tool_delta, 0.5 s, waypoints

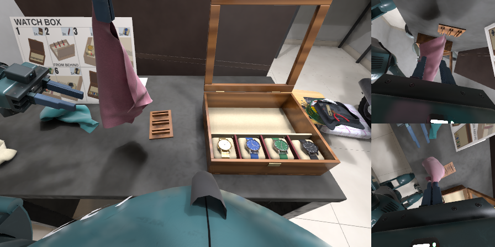R -126 68 291, -16 99 3, 15 0 99, 2. L -272 250 295, 90 44 1, -2 0 100, 34. Base. Head 6 49. Camera 429, 0 75 66, 100 0 0

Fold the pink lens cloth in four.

R500500500500500500498 B500500500 E500500
